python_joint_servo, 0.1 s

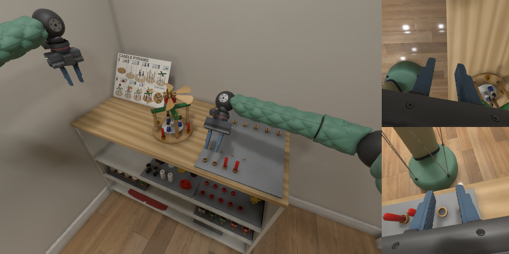R joints 74 26 -86 93 123 -96 81, 643 32 111, -73 17 -67, 23 97 0, 32. L joints 87 76 -74 97 91 -103 -98, 715 629 321, 0 0 -100, 88 -47 0, 31. Torso joints 673. Base. Head 11 40. Camera 147 21 641, 75 15 -65, 19 -98 0
right.servo_j([1.295, 0.460, -1.505, 1.625, 2.142, -1.669, 1.410])
right.gripper.move(0.032)
left.servo_j([1.523, 1.330, -1.296, 1.685, 1.581, -1.791, -1.704])
left.gripper.move(0.031)
torso.move(0.673)
base.move(0.000, 0.000, 0.000)
head.move(0.196, 0.695)

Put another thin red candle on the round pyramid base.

right.servo_j([1.241, 0.503, -1.489, 1.568, 2.349, -1.779, 1.368])
left.servo_j([1.523, 1.330, -1.296, 1.684, 1.581, -1.791, -1.705])
